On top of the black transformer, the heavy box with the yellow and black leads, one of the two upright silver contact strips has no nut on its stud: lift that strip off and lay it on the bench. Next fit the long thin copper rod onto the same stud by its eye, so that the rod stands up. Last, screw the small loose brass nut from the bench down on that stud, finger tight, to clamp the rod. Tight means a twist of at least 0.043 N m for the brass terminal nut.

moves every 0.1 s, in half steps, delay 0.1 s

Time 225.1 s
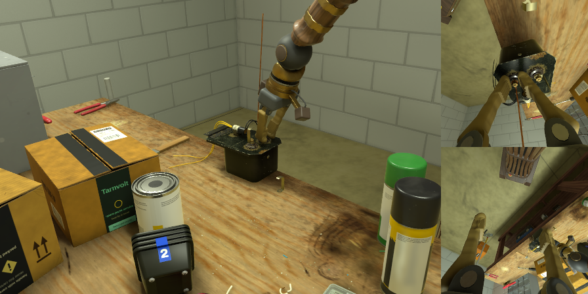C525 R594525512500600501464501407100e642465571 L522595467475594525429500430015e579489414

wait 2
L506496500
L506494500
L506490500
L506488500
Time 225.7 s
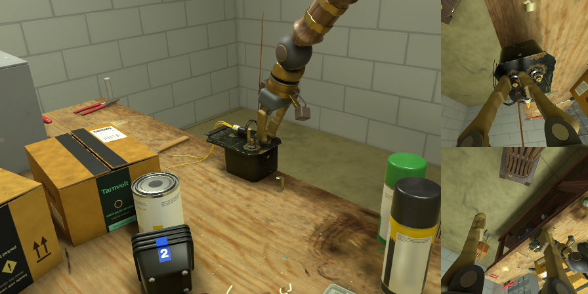C525 R594525512500600501464501407100e642465571 L523595467475594525429500429015e580489414

L504488499
L504492499
hold
hold
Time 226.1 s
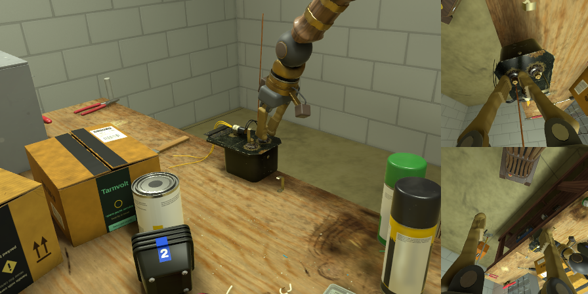C525 R594525512500600501464501407100e642465571 L523593467475594525429500429015e580488414

L519488487
L534478474499500502509e502504482
L557464462
L575454458499500502520
L594446453
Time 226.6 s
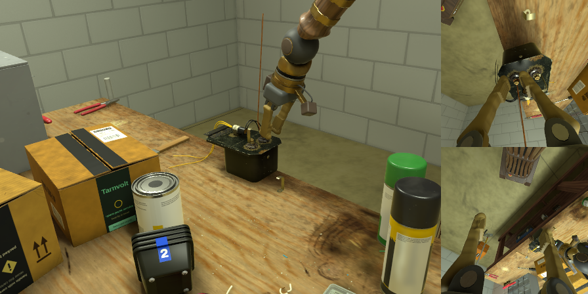C525 R594525512500600501464501407100e642465571 L526591464475594525429500429024e582485410

L605442453500500500506
L599448457
L582458464
L554476478e510494482
